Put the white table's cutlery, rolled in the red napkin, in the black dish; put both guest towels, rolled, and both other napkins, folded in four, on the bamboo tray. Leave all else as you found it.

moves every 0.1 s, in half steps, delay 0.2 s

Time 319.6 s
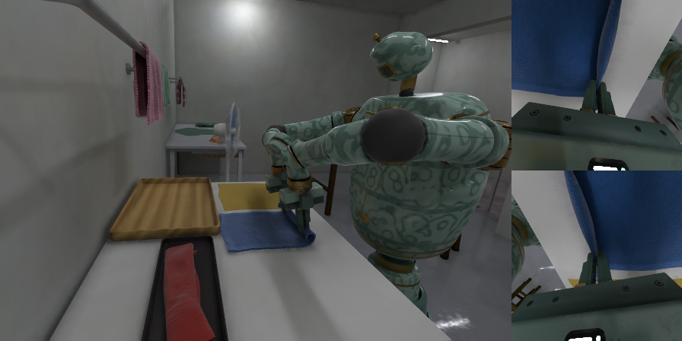C516 R530591455524597504405524479006e523538526 L538590425523597507595476522006e555515358

R489496499505500473500 L489496496507500474500
R491498500505500473500 L489500499506498476500
R490502497505500473500 L489504499505500473500
R489510499505500473500 L489508496505500473500
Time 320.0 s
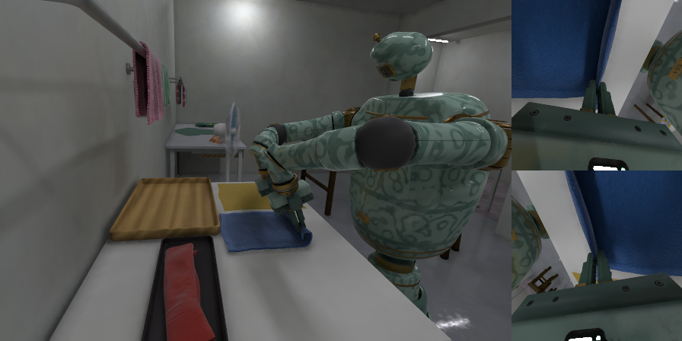C516 R528590455543590508412544480006e522537521 L536589424542590512588457520006e553518361

R489514499506500476500 L489512496504500475500
R492510498506500481500 L490512497504500480500
R494506499503500486500 L494508499503500486500
hold
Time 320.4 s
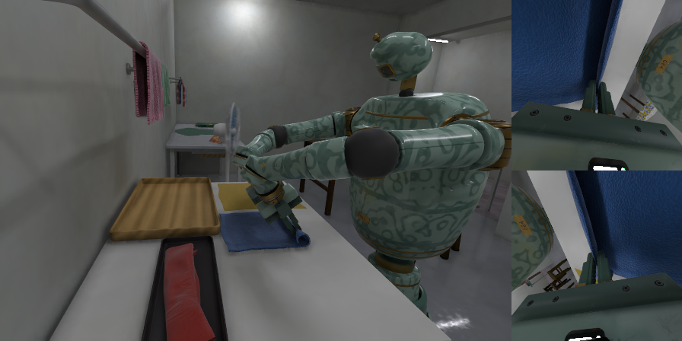C516 R525592454559580512422560482006e521538514 L533592423558580515578440518006e551524368

R500502500 L500500500499500497500
R502500501500500500500
hold
hold
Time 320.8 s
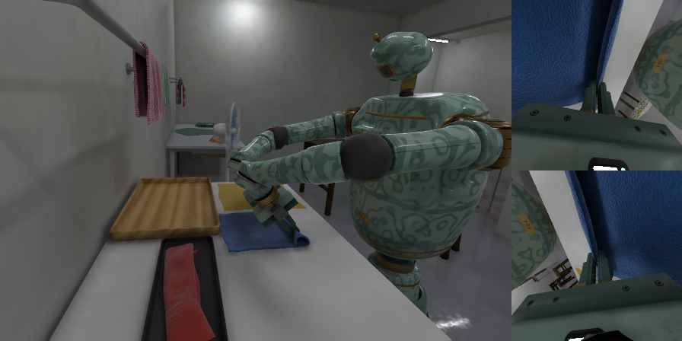C516 R525593454561578512424563483006e522538513 L533592423561578516576437518006e550525369

R501500498500500504500 L500500500499500506500
R500502500498500512500 L500502500498500512500
R500504500496500520500 L500502500496500520500e509502475
R500504500493500526500 L500504500495500527500
R498504499494500528500 L498504499494500528500
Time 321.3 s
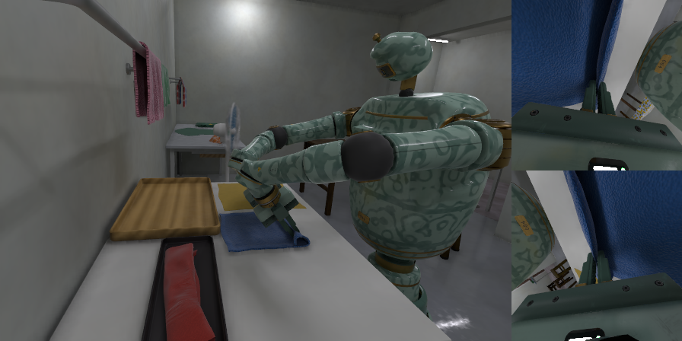C516 R525593454556582511420558482006e522539515 L532593423556582515580442518006e551525366

R498502499495500527500 L498504499495500527500
R498502499495500522500 L499502502495500522500
R500502500496500516500 L500502500498500517500
R500500500498500508500
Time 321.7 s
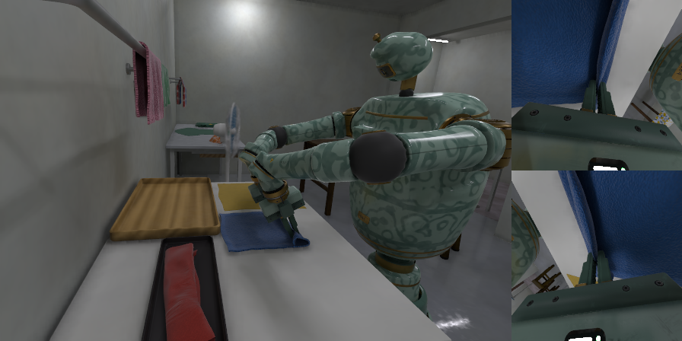C516 R524594454539592507411540480006e522539521 L532594423538592511589460521006e553523362

hold
L500498500499500502500
hold
hold
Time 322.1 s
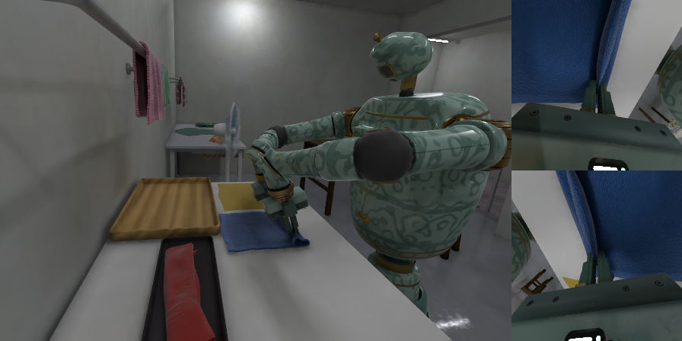C516 R524594454534594506409535479006e522539522 L532594423533594510591465521006e554523360

R502500501499500502519 L502500501500500500519
hold
hold
R500498500
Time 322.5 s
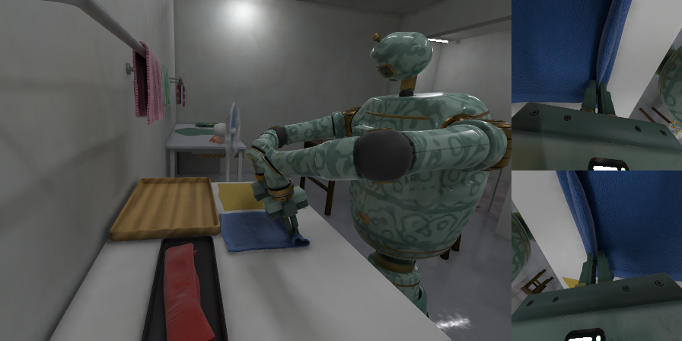C516 R524595454534594505408534479024e522540522 L532594423532594510592466521025e554522361

hold
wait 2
R496500500499500506500 L495498497497500505500
R488498498500500513500 L489498496496500511500
R480498496497500519500e503506504 L480498496496500520500
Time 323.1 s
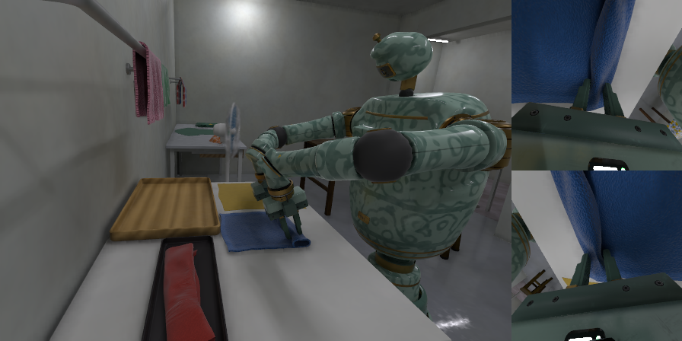C516 R524594454533594505408533479025e522539522 L532594423532594510592467521025e554522361

R474498493496500525500 L473498495496500525500
R472498494495500527500 L470498493496500525500
R468494492494500524500 L468496492494500524500
R470494493496500520500 L472494494495500522500
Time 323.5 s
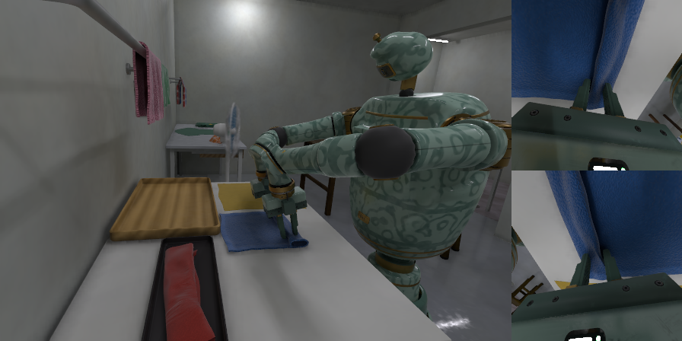C516 R519594453518598503404518478025e523540523 L527594422517598506596482522025e554520359

R473492495497500519500 L473492495496500520500
R480486496496500516500 L480486496497500514500
R486480497498500512500 L486482497497500510500
R496478500498500508500 L494480499498500508500
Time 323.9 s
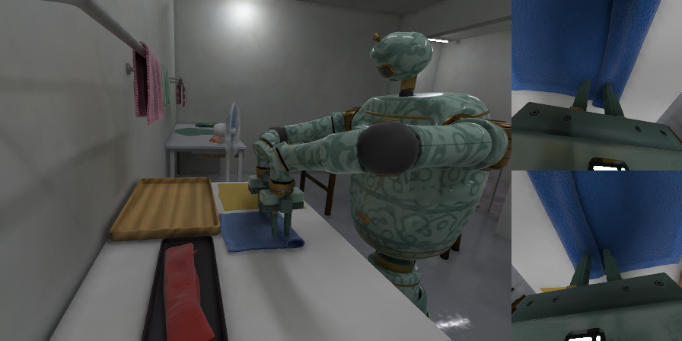C516 R513593451503600499402503478025e523540524 L520592420502600502597498523025e555518359

R504478502499500506500 L502478501499500506500
R510480503 L511480501500500504500
R514484503499500502500 L517484502500500504500
R520488504498500504500 L522490505
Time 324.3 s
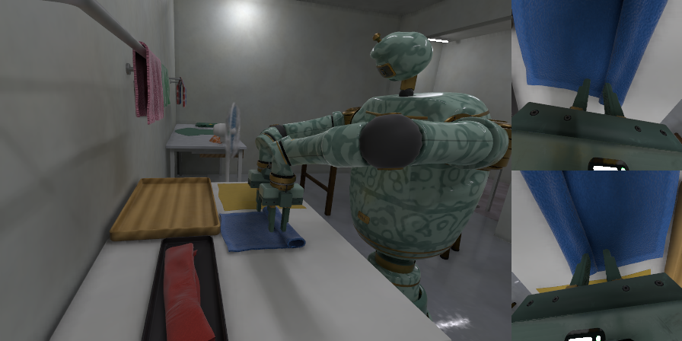C516 R512588451497600498403497478025e522537525 L519588420497600501597503523025e555515358

R525492504 L524492506499500502500
R527494505501500503500 L527494505499500502500
R527494505501500503500 L527494505499500502500
R520494504 L522494505499500502500
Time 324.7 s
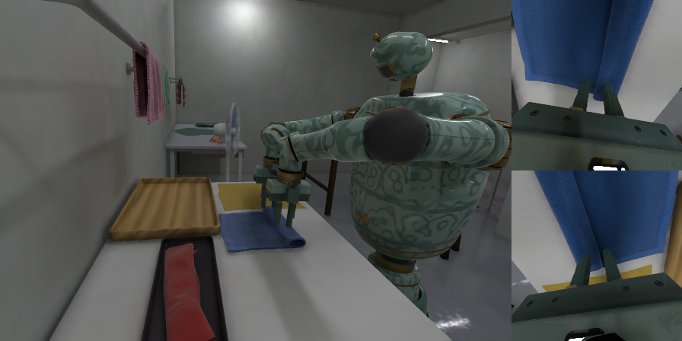C516 R516586452495600497403495478025e522535527 L524586421494600501597506523025e556513357

R514496503 L516496504499500502500
R509498500500500500500 L508498502
hold
hold
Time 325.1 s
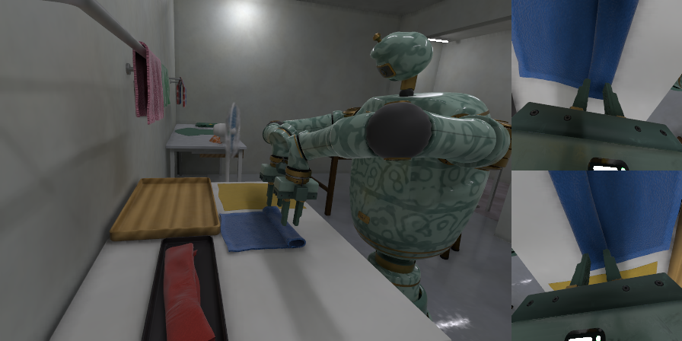C516 R520585453494600497403493478025e522534527 L528585422493600500597507523025e556511356

hold
R500504504500500500540 L503504499500500500540
R501510507500500500540 L504510497500500500540
R500516509501500498540 L506516494501500498533
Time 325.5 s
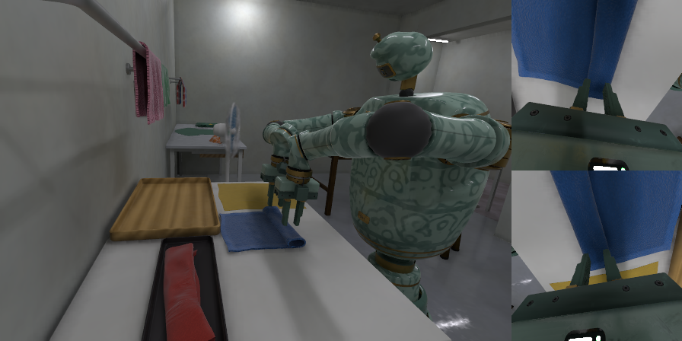C516 R520586453494600497403493478030e522535528 L528586422493600500597507523033e556512356

R499520511 L507520492
R499522511499500497500 L506522494501500498500
R500524509 L505522496499500497500
R500524504501500498500e508524502 L502522496499500497500
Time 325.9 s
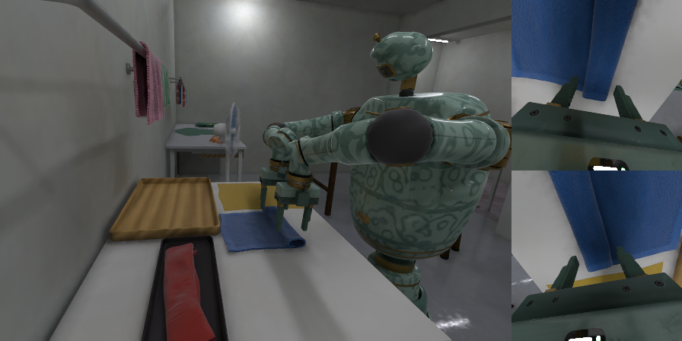C516 R520590455495600497403495478070e523538530 L529590421494600501597506523066e557515355

R502524501 L501522498501500498500
R501520498501500498500 L502520501
R502514501 L502514501
R502506501
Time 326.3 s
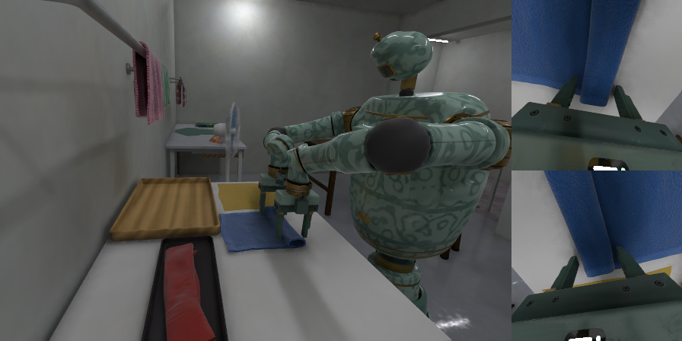C516 R520595456497600498403496478070e525542530 L529595420496600501597504523066e557518355

hold
hold
R500498500500500500497 L500500500501500498497
hold
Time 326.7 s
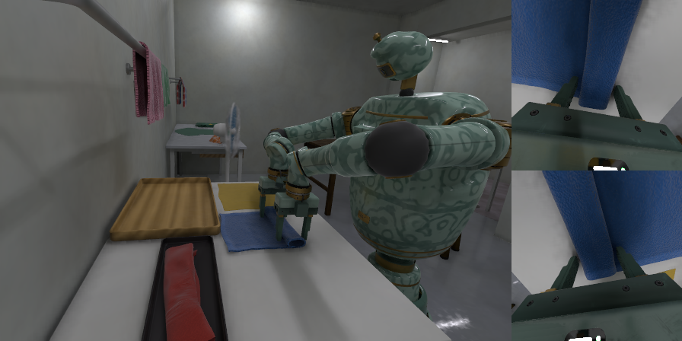C516 R520596456497600498403497478070e525543530 L529596421496600501597504523066e557519355

L500498500500500500497
R500500500500500500497
L502498501500500500497
R503500499500500500497 L502500501
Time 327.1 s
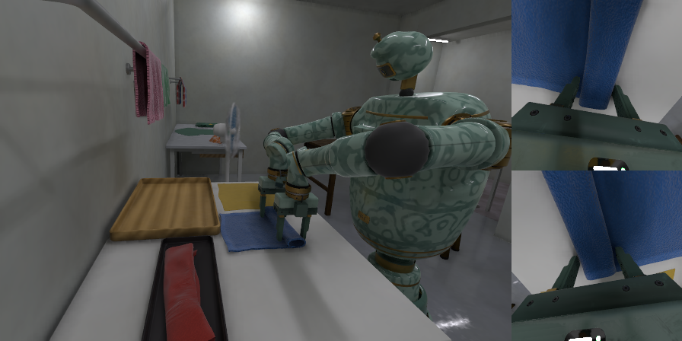C516 R520596456497600498403497478064e525542530 L529596420496600501597504523060e557519355

L500500500500500500497
R500498500500500500497
R500498500 L502498501500500500497
R502498501500500500497
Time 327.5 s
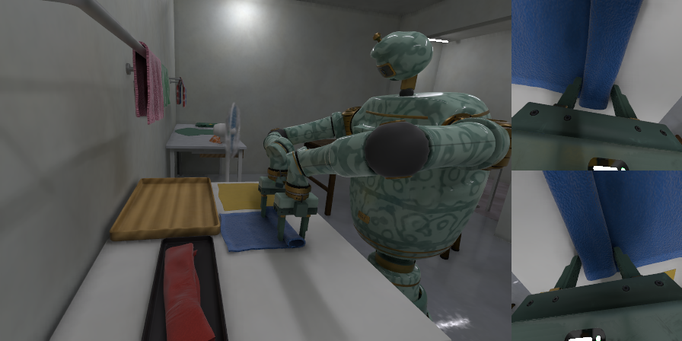C516 R520596456497600498403497478058e525542530 L529596420496600501597503523054e557519356

R502500501 L500500500500500500497
R500500500500500500497 L501500498
L503500499500500500497
R500498500500500500497
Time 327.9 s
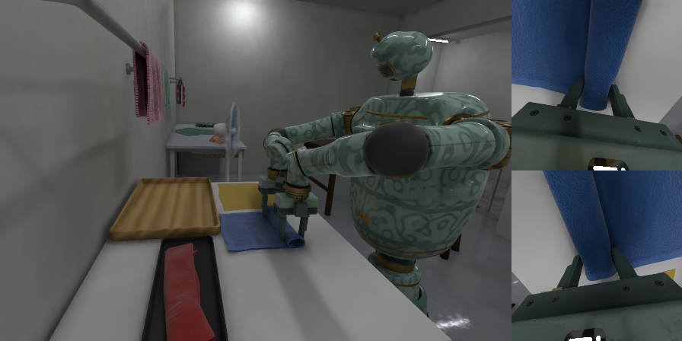C516 R520596456497600498403497478052e525543530 L529596420496600501597503523048e557519355

R502498501 L500498500500500500497
R502500501499500502497
L500498500499500502497
R500498500500500500497
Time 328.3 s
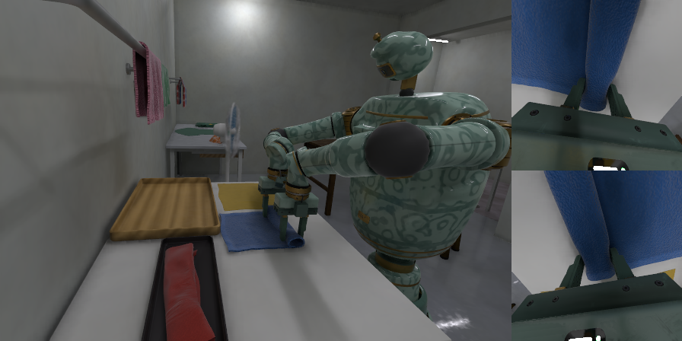C516 R520596456497600498403496478046e525543530 L529596420496600501597503523042e557519355

L502500501500500500497
R500500500500500500497
R502500501 L502500501500500500497
R502498501500500500497
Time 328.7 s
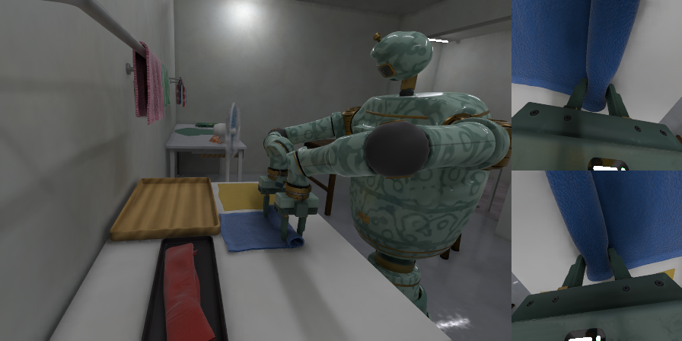C516 R520596456497600498403497478040e525543530 L529596420496600501597504523036e557519356

L500498500500500500497
R500500500500500500497
L500500500500500500497
R503500499500500500497
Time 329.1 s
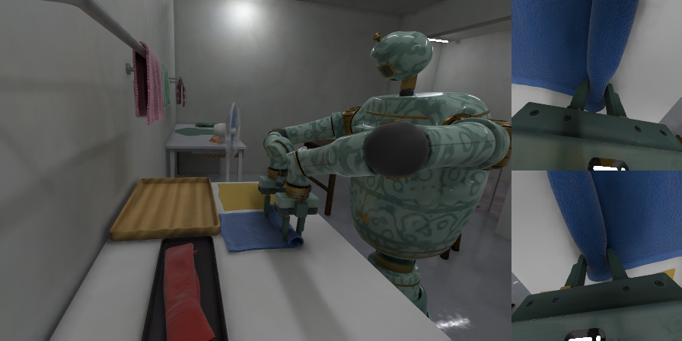C516 R520596456497600498403497478034e525542530 L529596421496600501597504523030e557519356

L503498499500500500497
R500498500500500500497 L503498499
L500500500500500500497
R500500500500500500497
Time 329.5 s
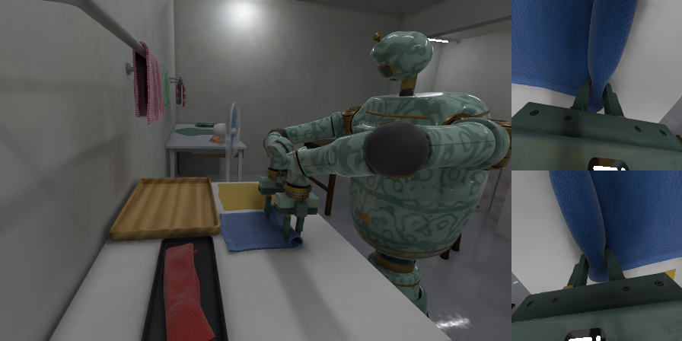C516 R520596456497600498403497478028e525543530 L529595420496600501597504523024e557519355

R502500501 L502498501500500500497
R502498501500500500497
L500498500500500500497
R500500500500500500497 L500500500
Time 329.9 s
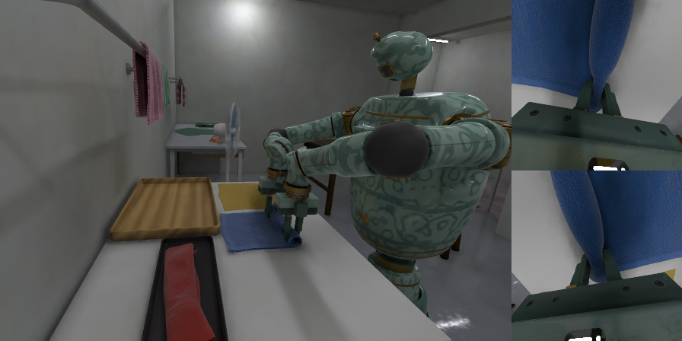C516 R520596456497600498403497478022e525542530 L529595421496600501597504523019e557519356

L502500501500500500497
R502500501500500500497
L500500500500500500497
R500498500500500500497
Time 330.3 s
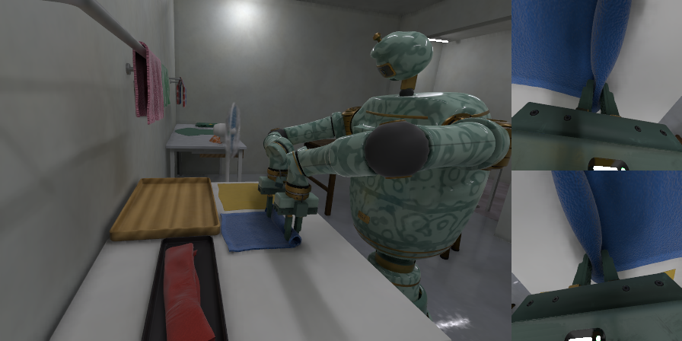C516 R520596456497600497403497478017e525543530 L529596421496600501597503523014e557519356

hold
R500500500500500500497
R502500501
hold
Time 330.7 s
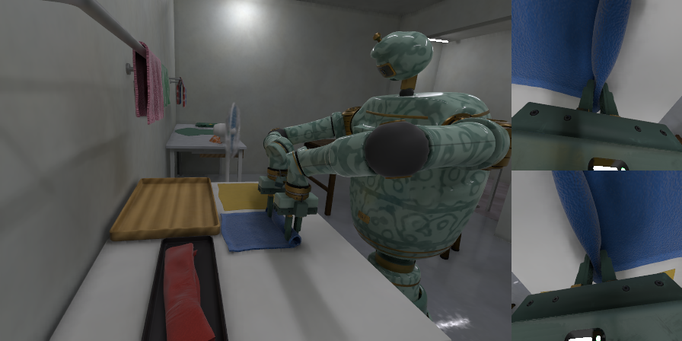C516 R520596456497600497403497478013e525542530 L529596421496600501597503523013e557519356

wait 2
R500498500502500496500 L500498500500500496500
R500496500503500490500 L500496500503500490500
R500496500503500481500 L500494500505500482500
R498494499504500477497 L498494499505500478500
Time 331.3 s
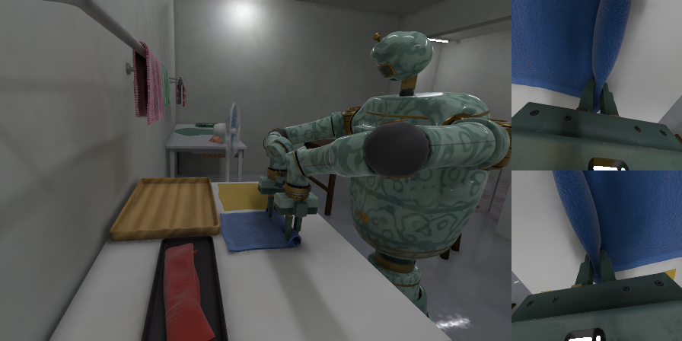C516 R520596456500600498402499478013e524542529 L529595421499600501597501523012e557519356

R498492499504500475500 L498494499504500475500
R500492500506500476500 L498492499504500475500
R500494500506500476500 L498494499506500476497
R498494499504500475500 L498496499506500476500
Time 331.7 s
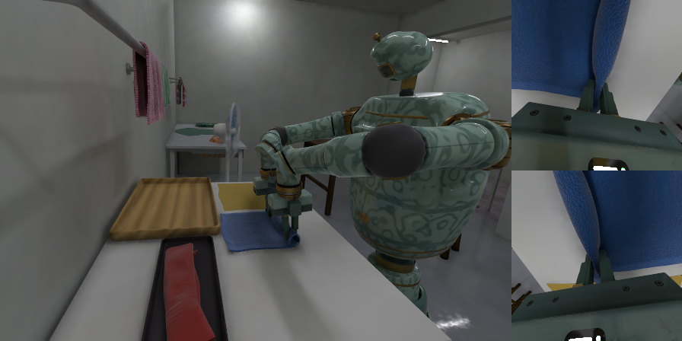C516 R519595456517599502404517478011e523540526 L529594420516599505596483522012e555520358

R498496499504500475497 L498496499504500475500
R497498501506500476500 L497496501504500475500
R500498500506500476500 L498496499504500475500
R500496500505500478500 L498498499505500478500
